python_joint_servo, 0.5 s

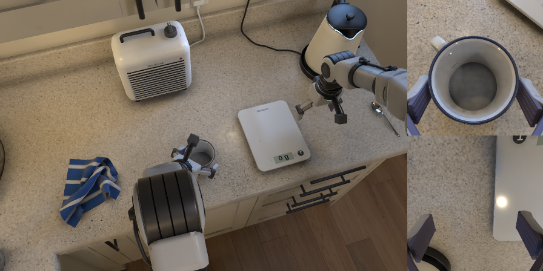R joints 120 0 68 0 -51 0, 680 -249 89, 0 0 -100, 0 100 0, 96. L joints 123 -3 102 113 -34 -151, 650 118 54, 47 -51 -72, -73 -68 0, 96. Torso joints 716. Camera 262 216 992, 43 -12 -89, -28 -96 0
right.servo_j([2.096, 0.000, 1.194, -0.001, -0.899, 0.001])
right.gripper.move(0.096)
left.servo_j([2.143, -0.056, 1.783, 1.981, -0.588, -2.641])
left.gripper.move(0.096)
torso.move(0.716)

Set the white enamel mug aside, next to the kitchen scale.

left.servo_j([2.105, -0.087, 1.744, 2.034, -0.583, -2.642])
left.gripper.move(0.074)
